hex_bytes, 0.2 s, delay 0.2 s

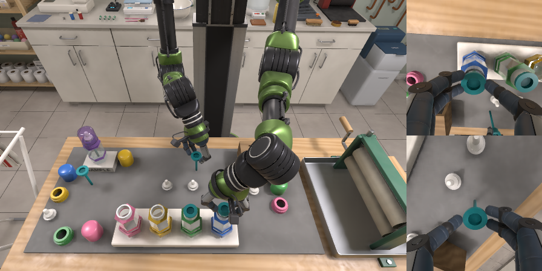R -12 627 465, 0 100 0, -65 0 76, 34, tips 0 -26 145, 12 25 146, -12 25 146. L 65 570 251, 0 100 0, -100 0 3, 29, tips 0 24 145, 12 -22 146, -12 -22 146. Base. Camera 734, 1 75 66, 100 -2 0

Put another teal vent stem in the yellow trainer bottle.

800800800800800800E328008BF7B38007617D38007617D480380080A800800800E2280086881A8007AC81480079F819800800800
